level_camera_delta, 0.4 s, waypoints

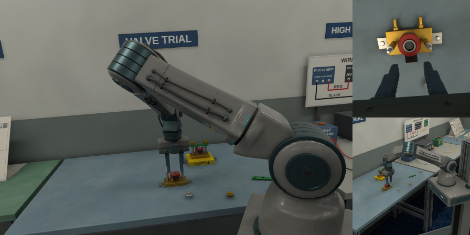R -29 408 862, 0 100 2, 99 -1 11, 38. Base. Camera 489, -1 24 97, 100 6 0

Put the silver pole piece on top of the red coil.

R516485448530527500500 B500500500
